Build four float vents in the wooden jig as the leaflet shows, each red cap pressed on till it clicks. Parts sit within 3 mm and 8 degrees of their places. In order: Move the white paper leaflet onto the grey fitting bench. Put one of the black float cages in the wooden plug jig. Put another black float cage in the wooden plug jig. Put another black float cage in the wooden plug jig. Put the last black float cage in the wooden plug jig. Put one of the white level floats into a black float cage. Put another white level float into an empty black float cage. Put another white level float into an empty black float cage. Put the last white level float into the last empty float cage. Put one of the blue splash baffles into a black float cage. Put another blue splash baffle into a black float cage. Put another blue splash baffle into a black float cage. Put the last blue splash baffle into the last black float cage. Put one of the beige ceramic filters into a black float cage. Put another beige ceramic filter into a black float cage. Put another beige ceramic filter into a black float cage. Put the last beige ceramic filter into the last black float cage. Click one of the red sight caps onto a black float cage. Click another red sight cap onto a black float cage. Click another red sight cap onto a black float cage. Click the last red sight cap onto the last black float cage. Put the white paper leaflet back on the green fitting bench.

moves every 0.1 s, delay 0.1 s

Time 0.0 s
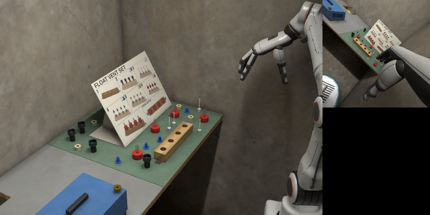C530 R601665598500600499404500527137t521485675i530648677m506649678r482650673l460647646e630649503

hold
Ri499500500m500497500
Ri497500500m500473498r500485502l500497502
Ri494500500m501438479r501441491l502469509
Ri493500499m502423446r502416458l509424494
Rm503444439r503429424l511413454
Rm502476456r501467433l506445432
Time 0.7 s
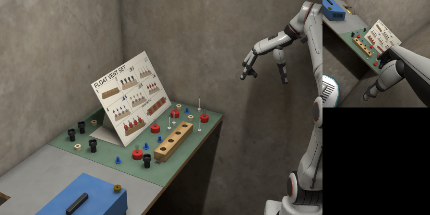C530 R601665598500600499404500527111t521484675i524647677m507586655r483590662l464610655e630649503

Rm501495483r501494465l502484451
Rm500498491l499502479
Rm500500493r501500497l501502495
R500499500m500500495r501500498l501501496
R500495500e500495500
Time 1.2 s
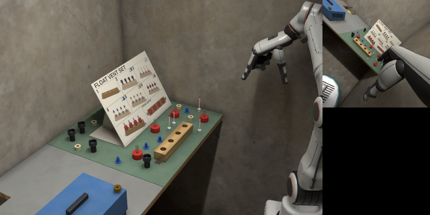C530 R601665598500600499404500527097t521484675i522643678m509562606r486557595l469555587e630649503

R500490500e500490500
R500485500l500500499e500485500
R500482500e500482500
R499478500e500480501
R499474500e500479503
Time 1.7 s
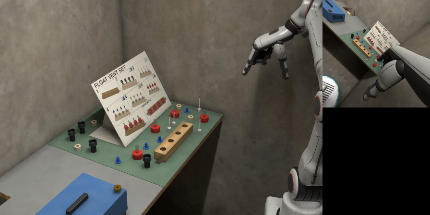C530 R601658598500600499404500527097t521484675i522643678m509562606r486557594l469555585e629643503

R500476500e500479501
R500479500e500479500
R500480500e500480500
R500479500e500480500
R500480500e500480499
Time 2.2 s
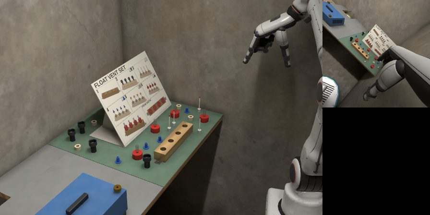C530 R601646598500600499404500527097t521484675i522643678m509562606r486557594l469555585e630631504

R500480500e500480500
R500481499e500480499
R500480500e500480500
R499480500e500480500
R499480500e500480500
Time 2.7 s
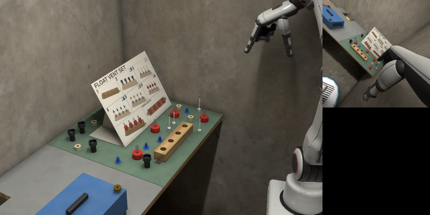C530 R601633598500600499404500527097t521484675i522643678m509562606r486557594l469555585e630618504

R500480499e500480500
R500480500e500480500
R500480500e500480500
R500481500e500480499
R500479500e500479500
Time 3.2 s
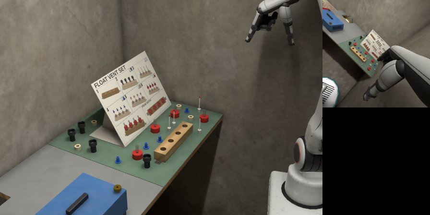C530 R601623598500600499404500527097t521484675i522643678m509562606r486557594l469555585e630607504

R500480500e500479500
R500480500e500479500
R499479500e500479500
R499478500e500479500
R500479500e500479500
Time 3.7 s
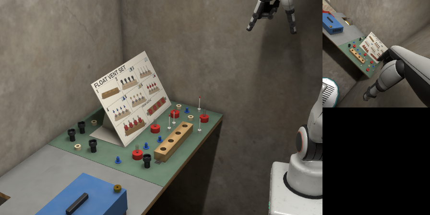C530 R601611598500600499404500527097t521484675i522643678m509562606r486557594l469555585e630595504

R500481500e500479499
R500485499e500480497
R500490499e500485497
R500495500e500493499
hold
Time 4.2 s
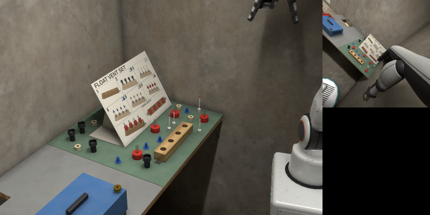C530 R601604598500600499404500527097t521484675i522643678m509562606r486557594l469555585e629587503

hold
hold
hold
B503501500
B510504500
B521509500
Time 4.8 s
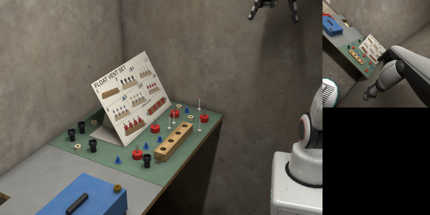C530 R600603598500600499404500527097t521484675i522643678m509562606r486557594l469555585e628587503

B531513500
B540517500
B547520500
B553523499
B557524499
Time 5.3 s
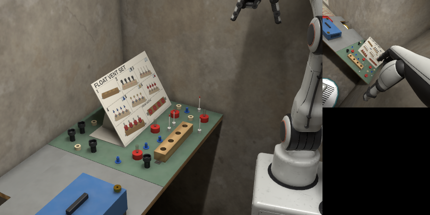C530 R578603595500600499404500527097t521484675i522643678m509562606r486557594l469555585e603587500

B560525500
B561525500
B559525500
B557524500
B552522500
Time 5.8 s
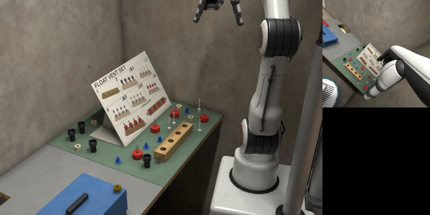C530 R543603591500600499404500527097t521484675i522643678m509562606r486557594l469555585e568587495

B547519499
B539516499
B530513500
B520509500
B510505500
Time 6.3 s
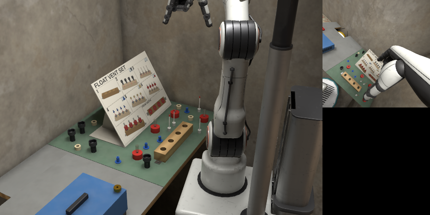C530 R519603588500600499404501527097t521484675i522643678m509562606r486557594l469555585e547587493

hold
hold
hold
hold
Ri499501500
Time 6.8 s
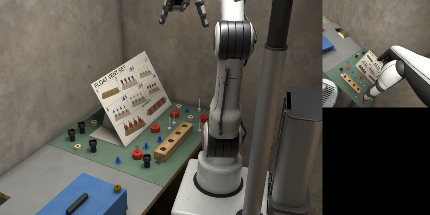C530 R518603587500600499404500527097t521484675i522643678m509562606r486557594l469555585e547587493

R496496500t500506501i499496500
R492493500t500511501i500490500
R484493501500501499500t500514501i500488500
R477494502t500513500i500489500
R471497504500501499500t500513500i500488500
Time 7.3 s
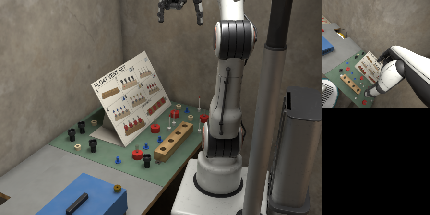C530 R513601588501600499404501528079t522497677i521632678m509562606r486557594l469555585e548586495

R468499506500501499500t500513500i500488500
R466501508500501499500t500513500i500489500
R467501509500502500500t500512500i500489500
R467503511500502500500t500511500i500488500
R468504513500502499500t500510500i500488500
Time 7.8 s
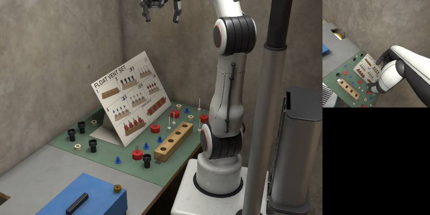C530 R498601591504600498405505530053t522515677i521616678m509562606r486557594l469555585e549586501

R469506515500502499500t500510500i500488500
R470506516500502500500t500509500i500488500
R471507518500502499500t500509500i500494500
R472509519500502499500t500510500i500494500
R474510520500502499500t500504499i500493498m500500499
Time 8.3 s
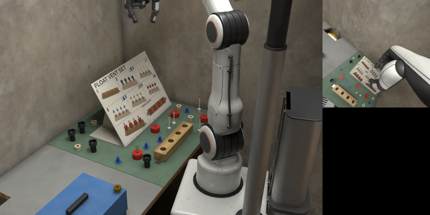C530 R479604601509600496406510533028t522531677i522598678m509562605r486557594l469555585e544586515

R475510521500503499500t501518496i502476494m500500496r500501497l501501497
R476511523500503499500t500502500i499500500m500500501r500501500l501500500
R478513523500502499500t500508499i500495499m500501500r500500499l501500499
R480514524500502498500t499494502i498512503m500500503r500500502l500499501
R481515525500503498500l500500501
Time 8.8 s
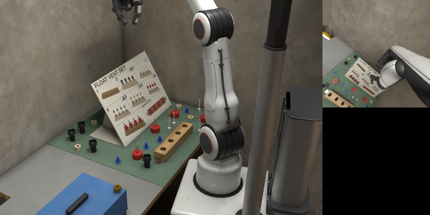C530 R467610611512599494408513537013t522541675i522588677m509562605r486557593l470556584e537588527

R482516525500502499500i500507501m499500501
R485517524500502499500
R487518525500502498500
R487519525500503498500
R488520525500503498500
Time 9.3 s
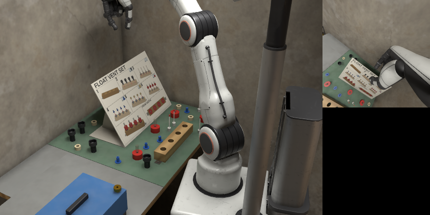C530 R457620627516598492411518541019t521538676i522594677m508562606r486557594l470556585e526597544

R490521523500502498500
R492523522499502499500
R493524522499502499500
R495525520500502499500
R496526518500502498500i500501500m499500500
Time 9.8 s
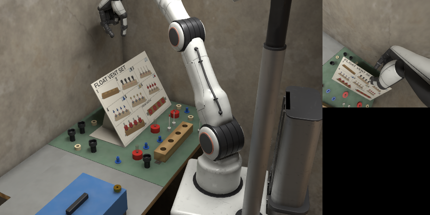C530 R453632638519597489413522544019t521538676i522594677m508562606r486557594l470556585e520604555

R497528516
R497530515500501499500
R499530512500502499500i500501500m499499500
R500529509500502499500
R500527505i500501500m499500499
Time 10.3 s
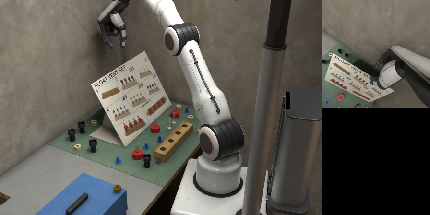C530 R451650648522597486415526546019t521538676i523594677m507562606r486557594l470556585e517610560

R500523502i500501500
R501516500501500500500i501500500
R501511499m499500500
R500505499i501500501
Ri501501501
